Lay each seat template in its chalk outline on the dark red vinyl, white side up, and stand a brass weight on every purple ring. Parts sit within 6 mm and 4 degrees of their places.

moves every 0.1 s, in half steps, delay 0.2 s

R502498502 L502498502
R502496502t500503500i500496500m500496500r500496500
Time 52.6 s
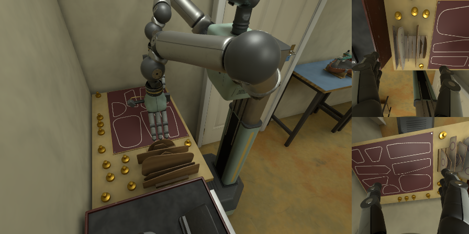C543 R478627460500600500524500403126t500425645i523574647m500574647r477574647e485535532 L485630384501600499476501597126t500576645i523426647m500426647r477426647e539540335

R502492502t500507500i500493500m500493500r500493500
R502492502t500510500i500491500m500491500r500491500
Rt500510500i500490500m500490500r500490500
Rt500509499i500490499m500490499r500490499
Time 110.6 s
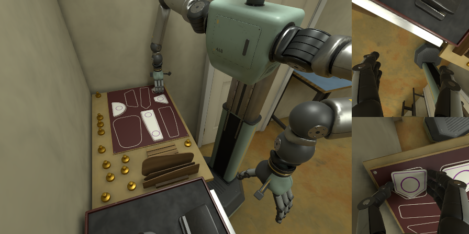C543 R472701553502600501519500402074t500454645i523545647m500545647r477545647e489556561 L569640317501600500437500578126t500576645i523426647m500426647r477426647e638547313

hold
R502500500
hold
Rt500503500i500497500m500497500r500497500
Rt500505500i500495500m500495500r500495500
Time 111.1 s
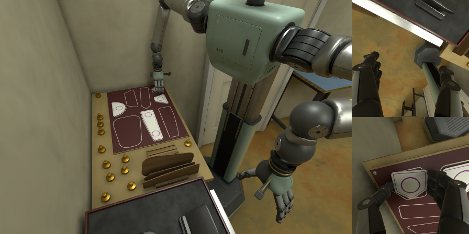C543 R472701553501600500518500402072t500454645i523543647m500543647r477543647e489556561 L569640317501600500437500578126t500576645i523426647m500426647r477426647e638548313

Rt500500499
Ri500500499m500501500r500499500
Rt500503500i500499500m500499500r500499500
Rt500507500m500498500r500499500
Ri500498500
Rt500506500i500497500m500497500r500497500
R502502500500504500500t500507500i500496500m500496500r500496500
R500502500500510500500t500507500i500495500m500495500r500495500
R500500500500518500500t500508500i500495500m500494500r500494500
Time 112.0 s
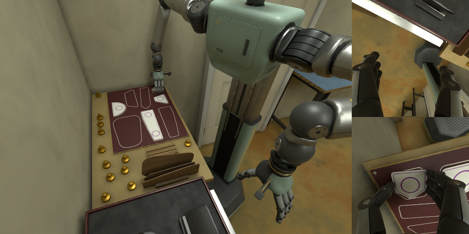C543 R472701553501600500517500402066t500458645i523541647m500541647r477541647e489556561 L569640317501600500437500578126t500576645i523426647m500426647r477426647e638547313

R498502500498526500500t500509499i500494499m500494499r500493499
R498502500500530500500t500508499i500494499m500493499r500493499
R498502500500532502500i500496500
R498502498500532502500
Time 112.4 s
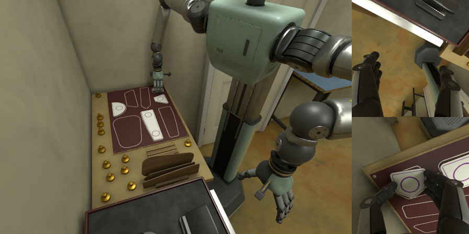C543 R472701553501600500500500400059t500461645i523536646m500538646r477538646e490556561 L569640317501600500437500578126t500576645i523426647m500426647r477426647e638548313

R498500498500532500500m500495500
R500500498500532500500
R500502500500532500500
R498502500500532500500
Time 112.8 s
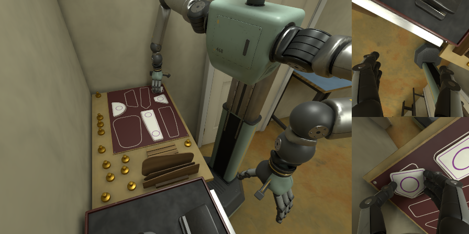C543 R471701552500600500477500403059t500461645i523536646m500537646r477538646e490556561 L569640317501600500437500578126t500576645i523426647m500426647r477426647e638548313

R498500500500532500500
R498500498500534500500
R500502498500534500500
R500502500500532500500
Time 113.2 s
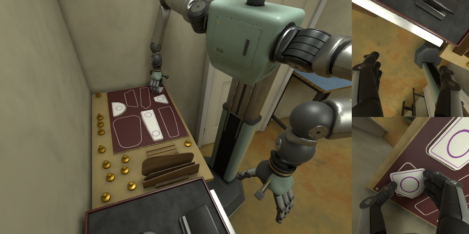C543 R470701552500600500454500411059t500461645i523536647m500537646r477538646e491556562 L569640317501600500437500578126t500576645i523426647m500426647r477426647e638548313

R498500500500532500500
R498500500500532500500
R498500500500532500500
R500502500500532500500
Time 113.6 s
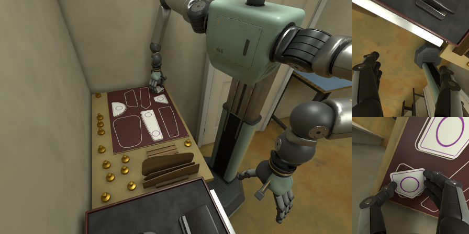C543 R470701552500600500435500424059t500461645i523536647m500537647r477538646e491556562 L569640317501600500437500578126t500576645i523426647m500426647r477426647e638548313

R500502500502532500500
R498500500502532500500
R498500500500532500500
R498502500500532500500
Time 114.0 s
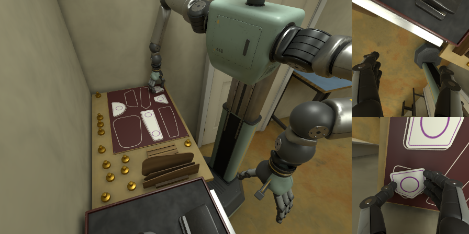C543 R469701551500600501419501442059t500461645i523536647m500537647r477538646e491557562 L569640317501600500437500578126t500576645i523426647m500426647r477426647e638548313

R500500500500530500500
R500500500500528500500
R500502500500522500500
R500502500502514500500
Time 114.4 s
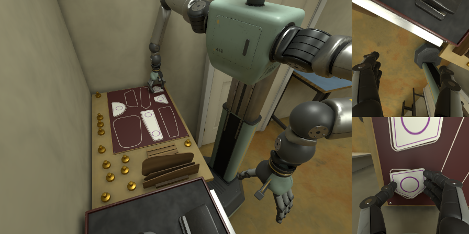C543 R469701551500600500408500462059t500461645i523536647m500537647r477538646e492557562 L569640317501600500437500578126t500576645i523426647m500426647r477426647e638548313

hold
hold
R505498506500508500500
R507496507500516500500t500505500i500499500m500498500r500497500e496490496
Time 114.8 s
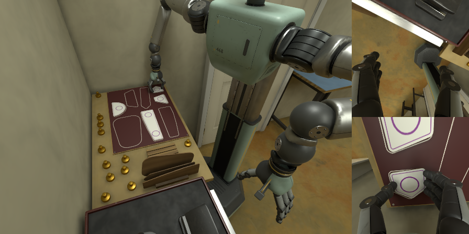C543 R468701551500600501405500468059t500461645i523536646m500537647r477538646e491557562 L569640317501600500437500578126t500576645i523426647m500426647r477426647e638548313

R505496506500512500500t500498500i500505500m500503500r500503500e491492495
Rt500493500i500508500m500507500r500507500
Rt500492500i500508500m500507500r500507500e491494495
R502498500t500494500
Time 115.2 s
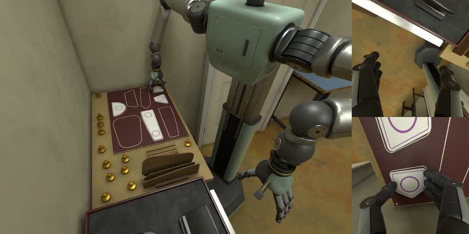C543 R469700552500600501403500475062t500460645i523539647m500540647r477540646e491556562 L569640317501600500437500578126t500576645i523426647m500426647r477426647e638548314

hold
hold
R502488500
R502474500
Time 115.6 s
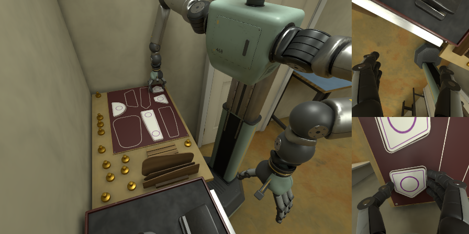C543 R469700552500600501403500475072t500454645i523544647m500544647r477544646e490556561 L569640317501600500437500578126t500576645i523426647m500426647r477426647e638548314

R502460502
R502454500
R502468502
hold
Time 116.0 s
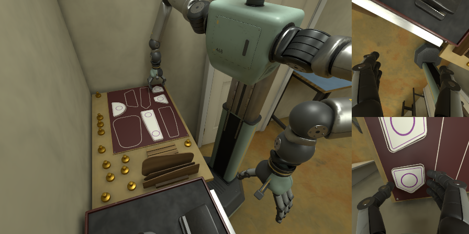C543 R469693552500600501403500475072t500454645i523544647m500544647r477545646e495551563 L569640317501600500437500578126t500576645i523426647m500426647r477426647e638548314

hold
R502500500
R504496498500498500500t500502500i500498500m500498500r500498500
R506482479498492502500t500506500i500495500m500495500r500495500
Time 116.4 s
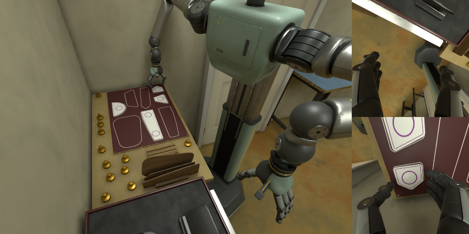C543 R469692552500600501403500475072t500454645i523544647m500544647r477545646e496550564 L569640317501600500437500578126t500576645i523426647m500426647r477426647e638548314

R510466455498484504500t500509500i500491500m500491500r500491500
R517464422497474508500t500511500i500489500m500489500r500489500
R520468396497464510500t500512500i500489500m500489500r500489500
R521476383495460511500t500512500i500489500m500489500r500488500
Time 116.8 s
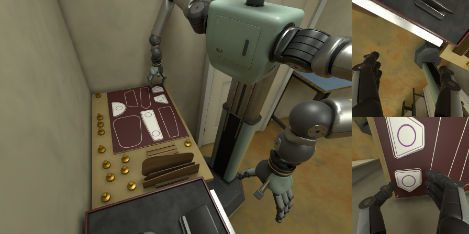C543 R470686542497600500407497464057t500462645i523536647m500536647r477537647e499546564 L569640317501600500437500578126t500576645i523426647m500426647r477426647e638548314

R523482381493460509500t500512500i500489500m500488500r500488500e484512496
R523486381493460509500t500512500i500488500m500488500r500488500e477524494
R523486381493460509500t500512500i500488500m500488500r500489500
R523488381491460509500t500503500i500499500m500499500r500499500
